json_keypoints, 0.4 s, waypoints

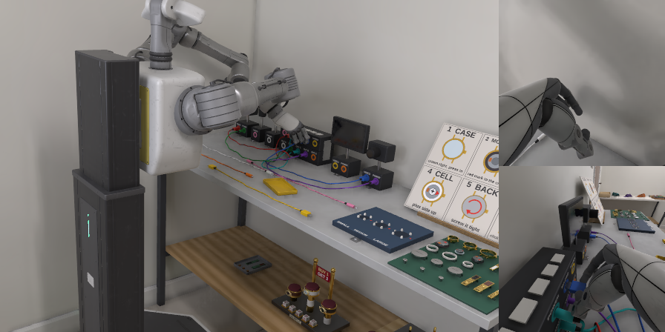R 725 77 84, 55 -3 -84, -6 -100 0, 6, tips 17 35 122, 19 65 123, 7 49 68, -11 47 60. L 645 542 145, 41 42 -81, 71 -70 0, 16, tips 16 -28 122, 17 -73 124, 7 -47 80, -11 -43 71. Base. Camera -719 -1358 655, 60 73 -32, 78 -62 6
{"right": {"points": [659.3, 80.3, 184.3, 725.6, 89.4, 83.8, 723.9, 63.8, 83.7], "thumb": [17.1, 34.8, 122.0], "index": [18.5, 64.8, 123.4], "middle": [7.1, 48.6, 67.5], "ring": [-10.9, 47.4, 59.6]}, "left": {"points": [595.9, 491.7, 242.6, 658.0, 529.1, 145.3, 632.1, 554.5, 145.2], "thumb": [15.9, -27.8, 122.4], "index": [17.3, -73.5, 124.2], "middle": [7.1, -47.1, 80.2], "ring": [-10.8, -43.3, 71.2]}, "base": [0.0, 0.0, 0.000]}

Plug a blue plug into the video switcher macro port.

{"right": {"points": [665.3, 81.5, 183.9, 732.0, 87.5, 83.9, 730.7, 67.5, 83.8], "thumb": [24.1, 68.9, 103.9], "index": [26.5, 33.9, 101.4], "middle": [7.1, 48.6, 67.6], "ring": [-10.8, 47.3, 59.7]}, "left": {"points": [596.1, 492.1, 242.3, 658.7, 528.9, 145.1, 633.1, 554.5, 145.0], "thumb": [16.0, -27.7, 122.4], "index": [17.1, -73.4, 124.1], "middle": [7.0, -47.1, 80.3], "ring": [-10.8, -43.3, 71.3]}, "base": [0.1, 0.0, 0.000]}
